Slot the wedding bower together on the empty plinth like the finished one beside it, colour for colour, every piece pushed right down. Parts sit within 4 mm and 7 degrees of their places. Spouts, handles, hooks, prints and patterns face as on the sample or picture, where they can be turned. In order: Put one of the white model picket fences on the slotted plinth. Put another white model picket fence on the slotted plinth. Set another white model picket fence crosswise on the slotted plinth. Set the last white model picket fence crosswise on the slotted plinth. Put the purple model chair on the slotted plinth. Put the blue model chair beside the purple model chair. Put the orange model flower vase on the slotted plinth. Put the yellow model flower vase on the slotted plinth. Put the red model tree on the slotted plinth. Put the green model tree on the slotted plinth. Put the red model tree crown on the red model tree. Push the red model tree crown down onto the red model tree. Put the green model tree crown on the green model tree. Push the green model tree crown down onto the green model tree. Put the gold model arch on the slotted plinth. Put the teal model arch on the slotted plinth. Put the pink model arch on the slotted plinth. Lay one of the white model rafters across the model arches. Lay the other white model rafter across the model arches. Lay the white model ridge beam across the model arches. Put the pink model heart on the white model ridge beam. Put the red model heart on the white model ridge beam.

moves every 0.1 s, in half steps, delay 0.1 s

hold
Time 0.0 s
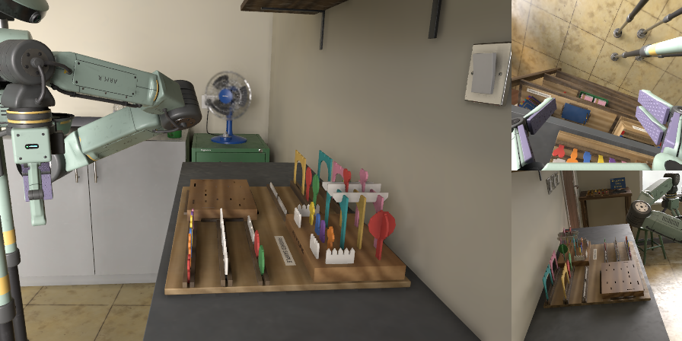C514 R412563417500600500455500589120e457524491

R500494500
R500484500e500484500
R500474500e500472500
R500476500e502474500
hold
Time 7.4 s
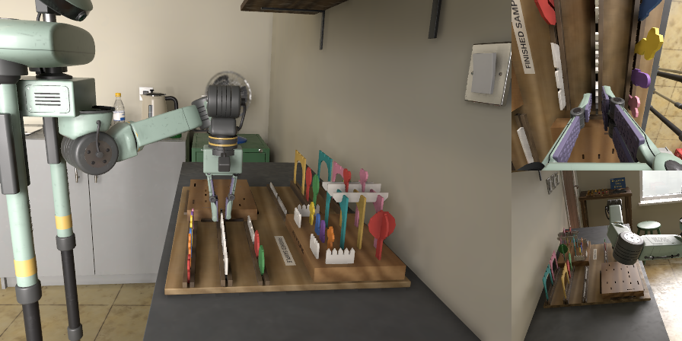C514 R485581473500600500401500488016e469535560

R500506500
hold
hold
R500500500500500500484
hold
hold
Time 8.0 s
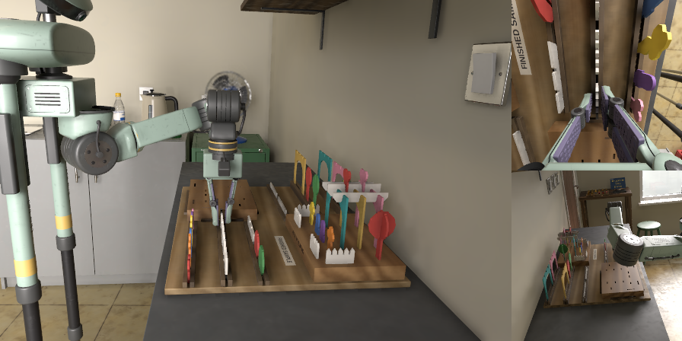C514 R485583473500600500401500488012e469536561

hold
hold
hold
hold
hold
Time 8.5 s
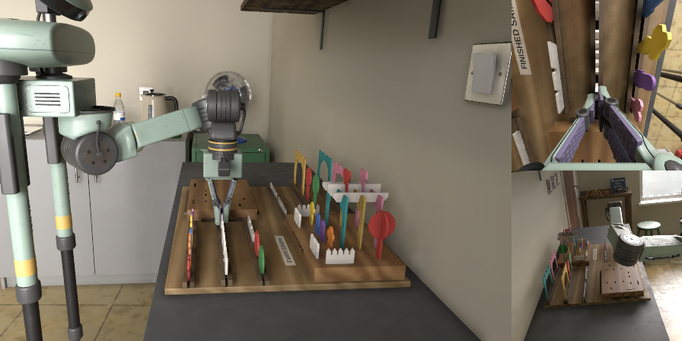C514 R485583473500600500401500488003e469536561

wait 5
R500498500
R500484500
R500462500
R489452515
R473456540e460466533
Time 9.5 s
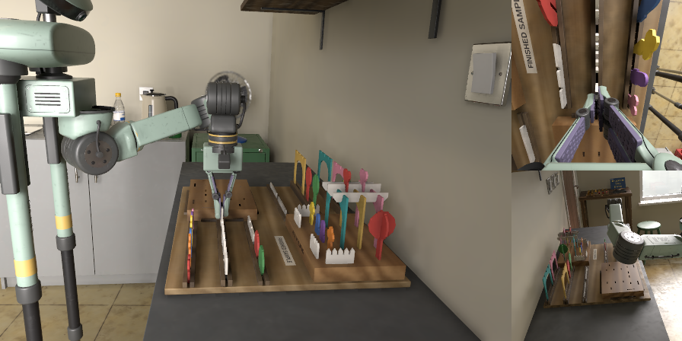C514 R484577473500600500401500488003e468534560

R458468563e436464557
R445480578e425484569
R443492578e429512569
R449500574e428514561
R458504561e427496547
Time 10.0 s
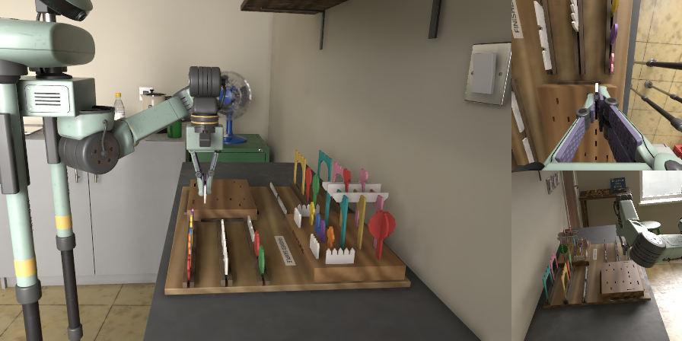C514 R472571491501600499401501488003e452530575

R465506548e432490539
R476510534e454500527
R484512523
R491510513
hold
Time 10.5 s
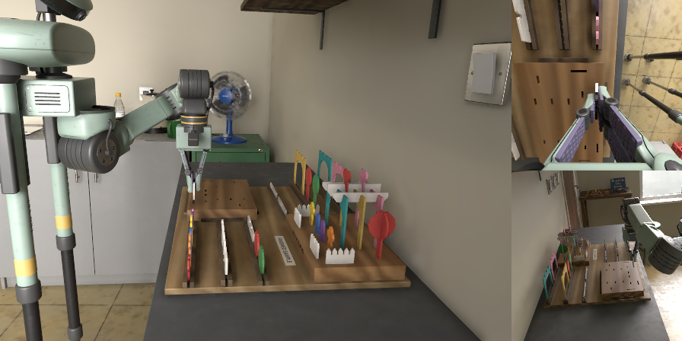C514 R465573501500600500401500488003e437530585

hold
hold
R500506502
R500510502
R498510500
R500510500
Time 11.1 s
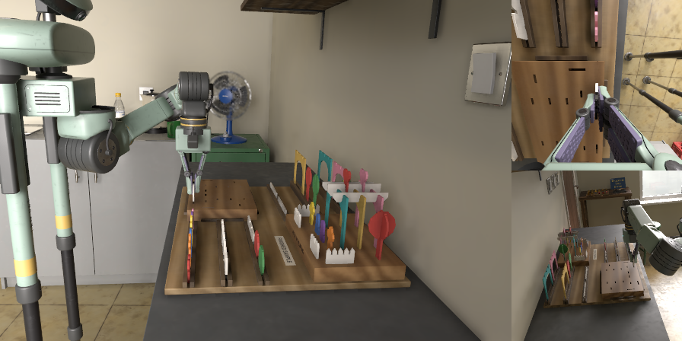C514 R465575501500600500401500488003e437531586

R500510500
R500508500
R500506500
hold
hold
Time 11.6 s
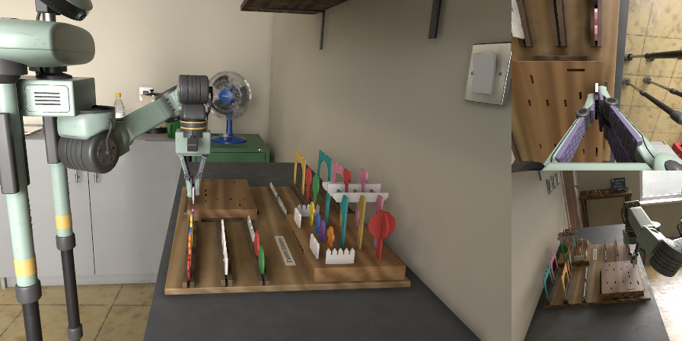C514 R464576501500600500401500488003e437532586

hold
R500510500
R500518500
R500522500
R500522500
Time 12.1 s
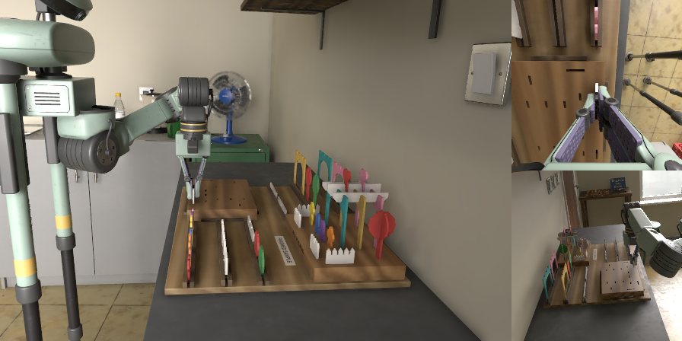C514 R465578501500600500401500488003e437533586

R500516500
hold
hold
R500508500500500500510
R500506500
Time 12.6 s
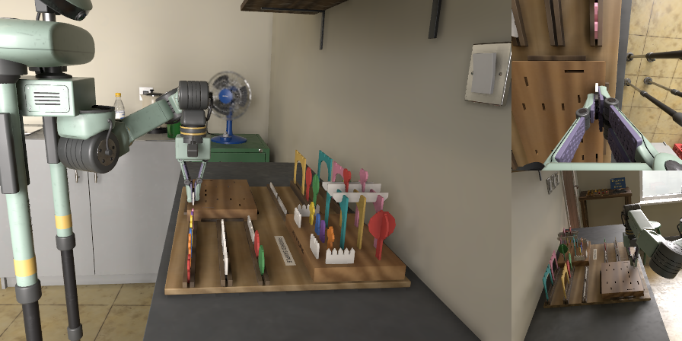C514 R465580501500600500401500488004e437534586

R500500502
R500494500
R500494500
R500490500
R500470500
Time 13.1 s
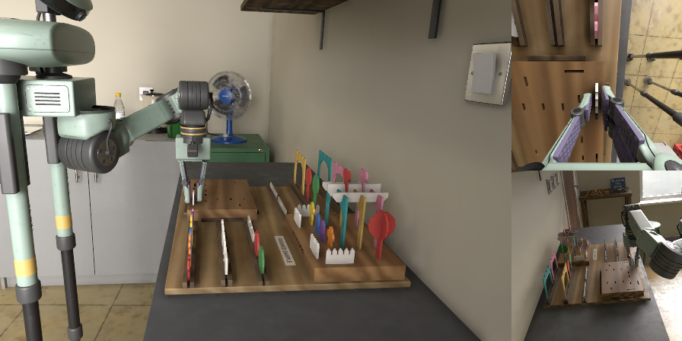C514 R465580501500600500401500488016e437534586

R502450498
R509448479
R521462458
R535478427
R546494405
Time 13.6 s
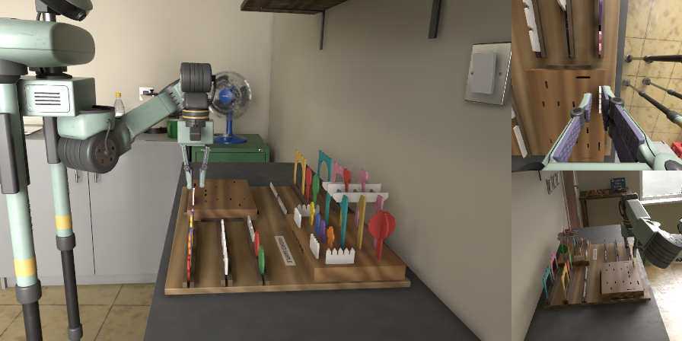C514 R468569495500600500401500488016e441527582

R553502392
R551508394e584480408
R551510394e592512404
R549514400e580520408
R542522415e557512424
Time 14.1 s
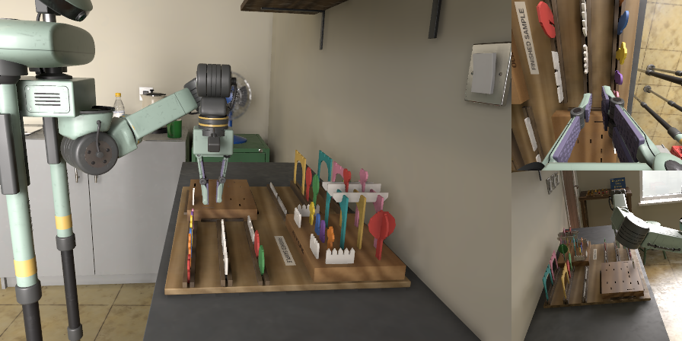C514 R481570467499600500401499488016e464520558

R531530432e540508437
R519540461
R509546485
R502542500
R500532500
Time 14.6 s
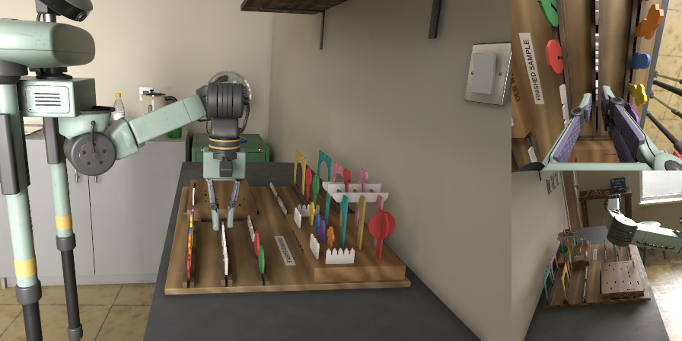C514 R487579455500600500401500488016e474524545

R500518500500500500500
R500506500
hold
hold
R500500500500500500484
hold
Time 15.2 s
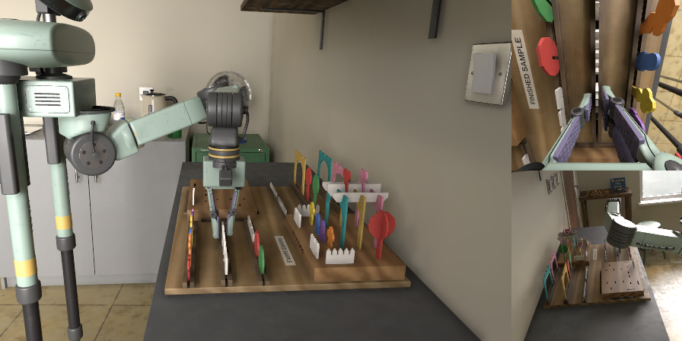C514 R487583455500600500401500488016e475526545

hold
hold
hold
hold
hold
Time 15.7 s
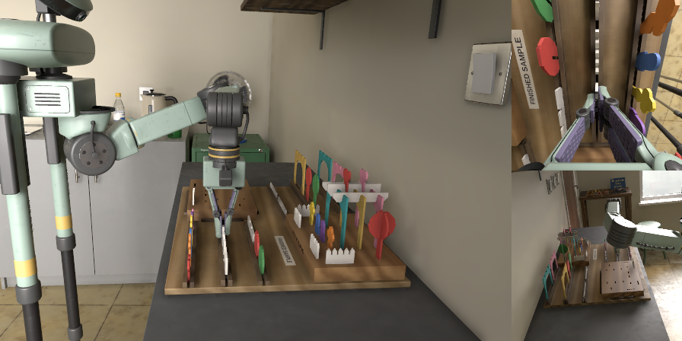C514 R487583455500600500401500488003e475526545

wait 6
R500498500
R500486500
R500464502
R493452519
R483456547
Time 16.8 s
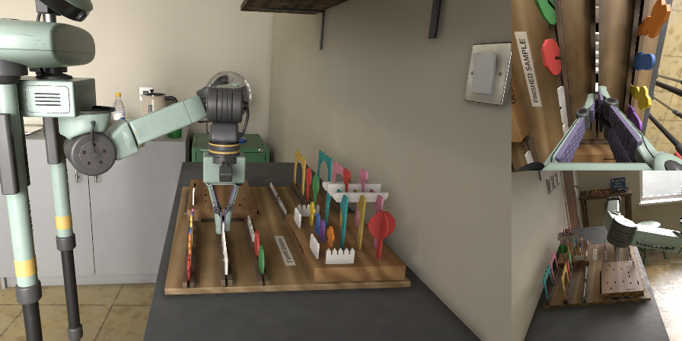C514 R487579455500600500401500488003e474524545

R475468578
R469478602
R464488613
R464494615
R464496615
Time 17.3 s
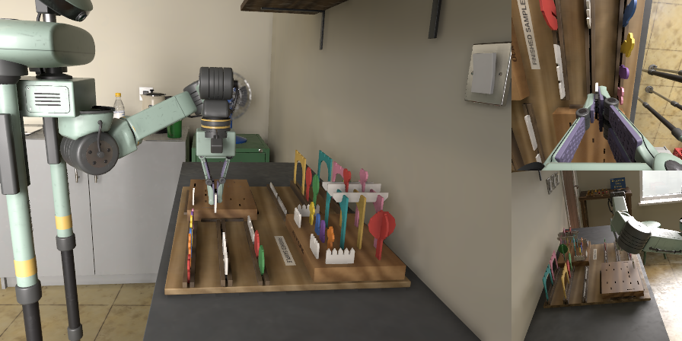C514 R480571477501600499401501488003e461524564

R462498617e400524587
R462498615e383512580
R464496615e368502569
R466496613e361500556
R463498611e353494542
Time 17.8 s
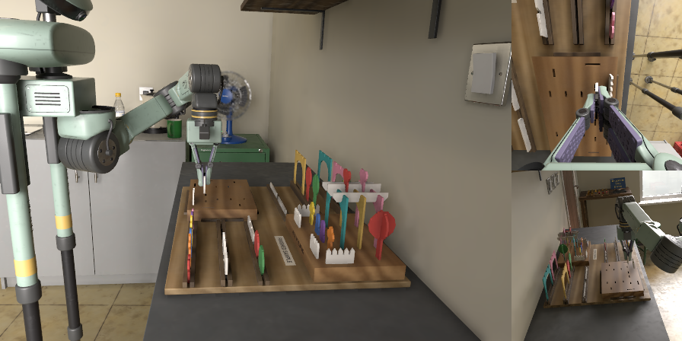C514 R470570507501600500401500488003e432529587

R467500602e362494528
R472504586e383492512
R477510574e408508508
R480512560e432514505
R487516541e450504499
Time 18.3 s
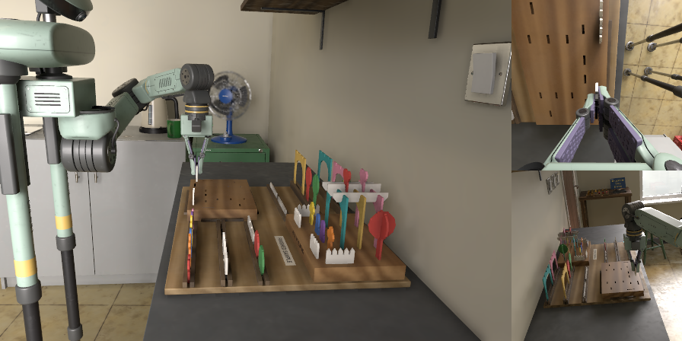C514 R462570532500600500401500488003e399529594

R494516524e464490494
R497514512e478490496
hold
hold
hold
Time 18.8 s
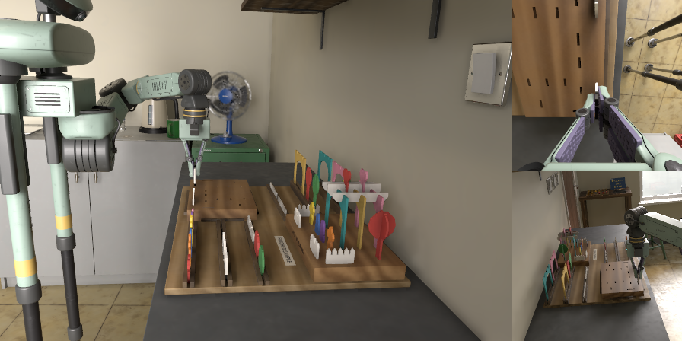C514 R460574539500600500401500488003e390529593

R500506500
R500512500
R500512500
R500510500
R500510500
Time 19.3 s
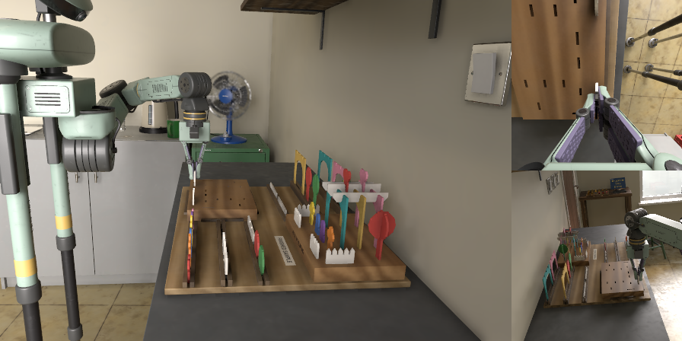C514 R460576539500600500401500488003e390530594

R500508500
R500508500
hold
hold
R500510500
R500518500
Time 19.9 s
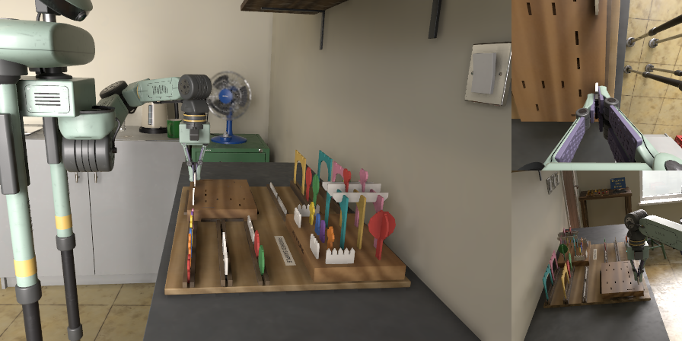C514 R460577539500600500401500488003e390531594

R500522500
R500522500
hold
R500514500
hold
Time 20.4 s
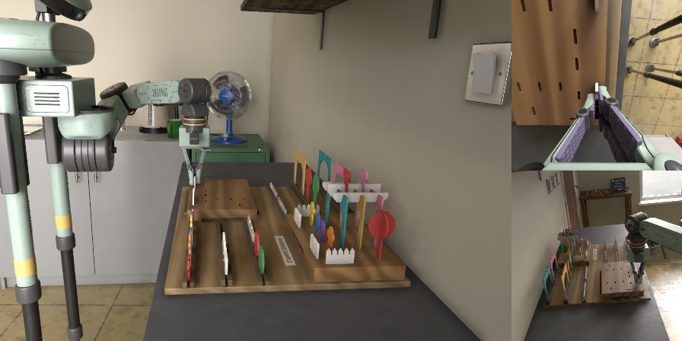C514 R460580539500600500401500488003e390532594

hold
R500510500500500500510
R500506502
R500502502
R500494500
R500494500
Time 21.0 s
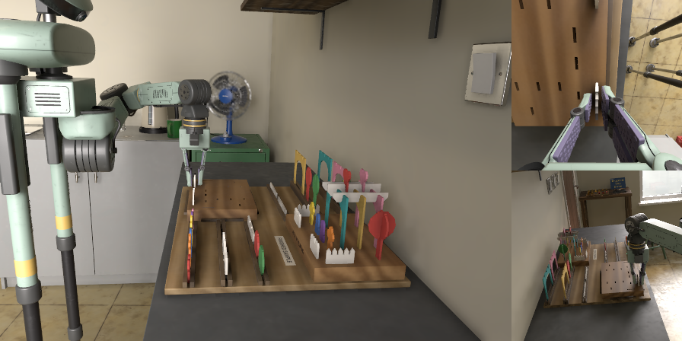C514 R460580539500600500401500488016e390533594

R500490500
R500468500
R502448494
R508448471
R518464443
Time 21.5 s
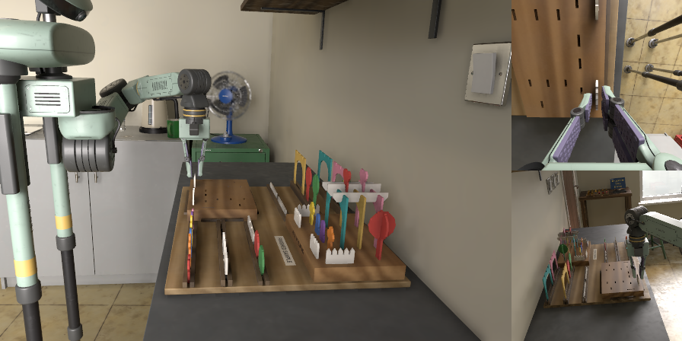C514 R460572538500600500401500488016e390529594

R526480414
R531490394e609454477
R532498384e636480473
R534502381e648498466
R536504381e653508453
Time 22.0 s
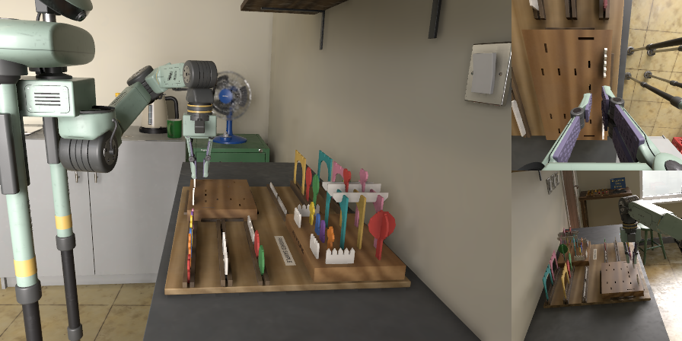C514 R468568512500600501401500488016e415518588

R534504383e640504440
R532504384e633510429
R534504383e621506416
R534504383e614514408
R534504381e599506399
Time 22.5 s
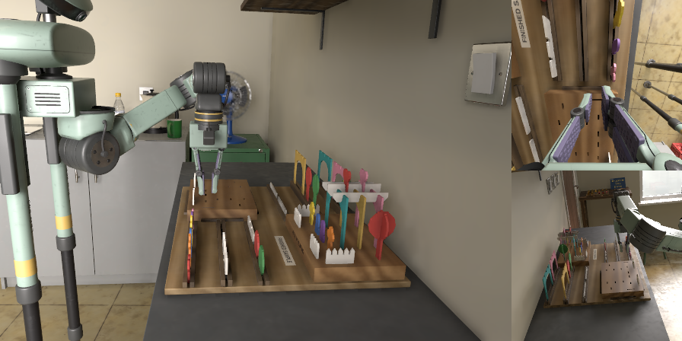C514 R477569481500600501401500488016e452519570

R534504383e579496396
R534502385e577514394
R534506385e571524393
R533512392
R528520408
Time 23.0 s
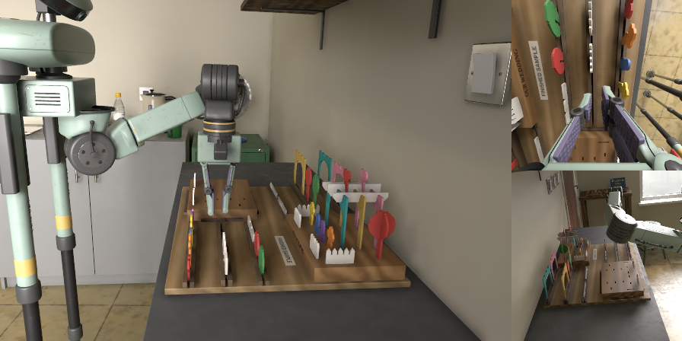C514 R485570450500600501401500488016e475521542

R521528430
R514540463
R507548487
R502544500
R500534502
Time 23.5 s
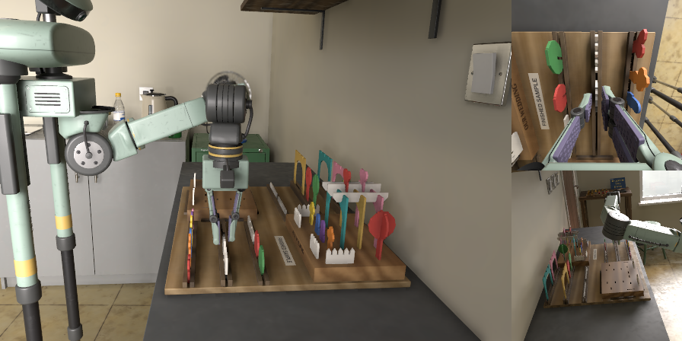C514 R489579438500600501401500488016e481524527

R500520502
hold
hold
hold
R500500500500500500484
hold
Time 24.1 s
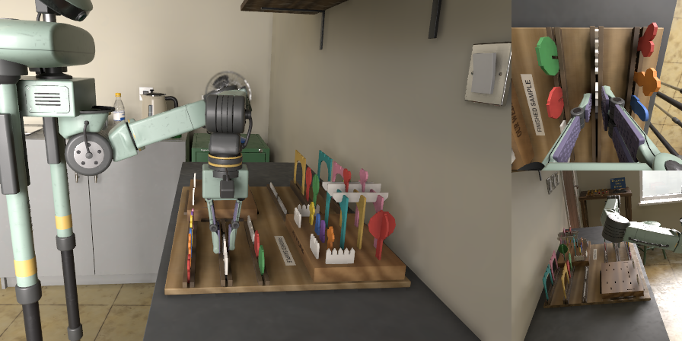C514 R489583438500600500401500488016e481527528

hold
hold
hold
hold
hold
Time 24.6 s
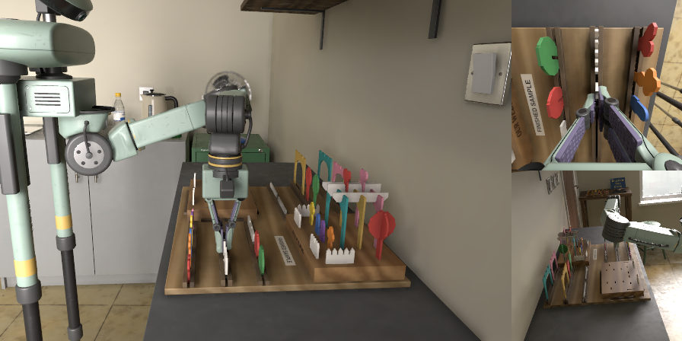C514 R489583438500600500401500488004e481527528

hold
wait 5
R500498500
R500486500
R500464502
R495454518500492500500
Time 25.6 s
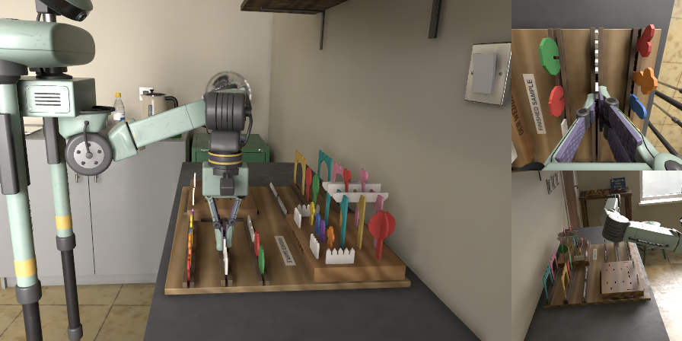C514 R489580438500600500401500488003e481526528

R487460545500478500500
R482474565500464502500
R483484569500450502500e474498566
R482492563500442502500e480514560
R484498561502436500500e476504556
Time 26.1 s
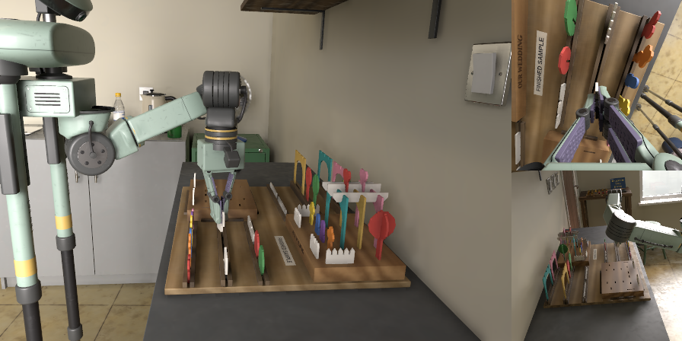C514 R485572453500600499412500453003e474523543

R486498555502438500500
R486498553500440502500
R485498551500440502500e475510548
R488498553500438500500e475516546
R486500555502438500500
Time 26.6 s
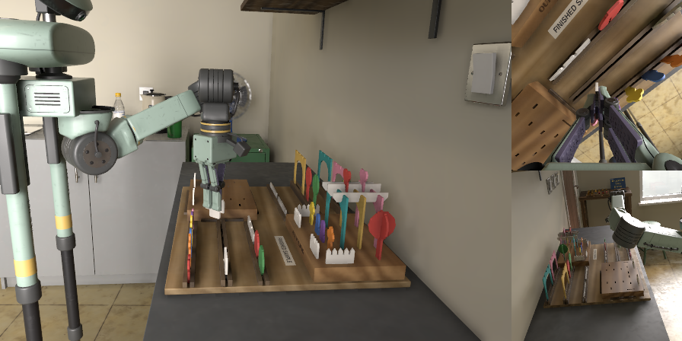C514 R481572466500600499446500416003e468521554

R484498557502438502500
R484498559500440502500
R484502563500442500500e452508555
R482504563500450500500e462530553
R486506555500464500500e463526545
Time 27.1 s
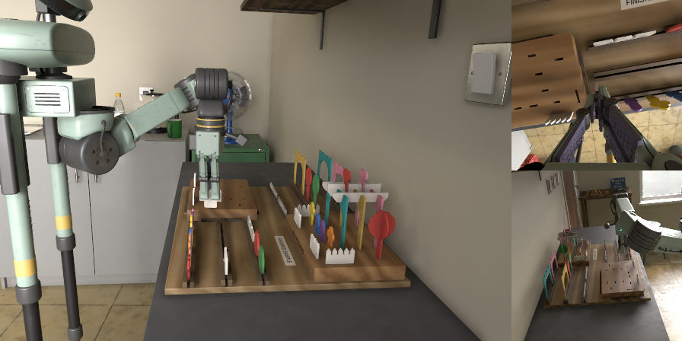C514 R477572483501600500499500400003e455521568

R489510543502480502500
R492512529502492502500
R495510516
R498504506
hold
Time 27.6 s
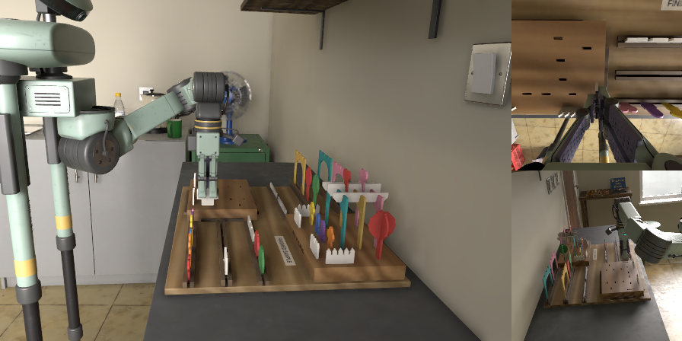C514 R475574491500600500512500401003e448525577

hold
R500504500
R500508502
R502510502
R502508502
R500508500
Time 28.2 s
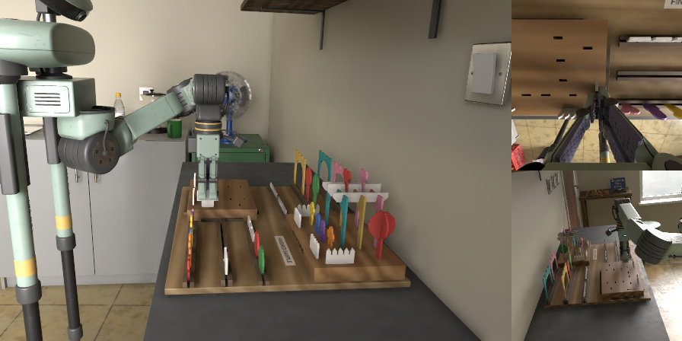C514 R475576492500600500512500401003e448526577

R500512500
hold
hold
R500504498
R500498498
hold
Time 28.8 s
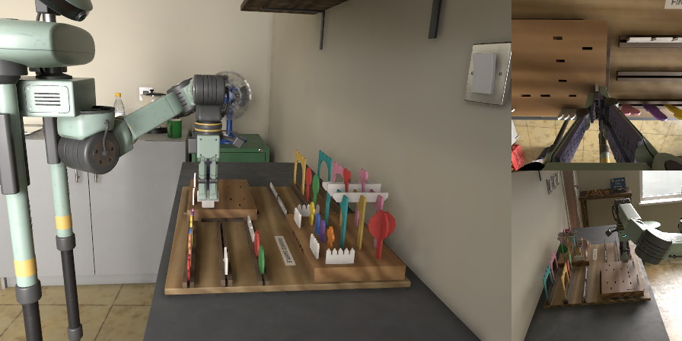C514 R475576491500600500512500401003e448526577

R500500498
R500504500
R500506500
R500508500
R500508500
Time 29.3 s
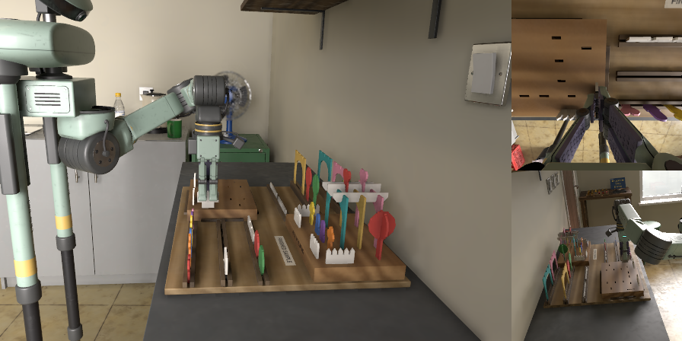C514 R475576491500600500512500401003e448526577

hold
hold
R500510500
R500518502
R500522502
R500522502
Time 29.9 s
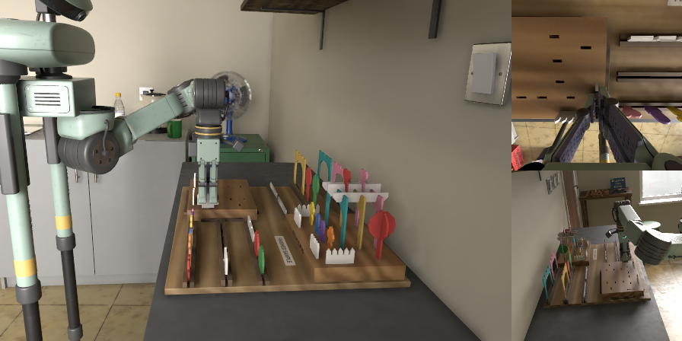C514 R475578491500600500512500401003e448527577

R500516500
hold
hold
R500508502500500500510
R500506502
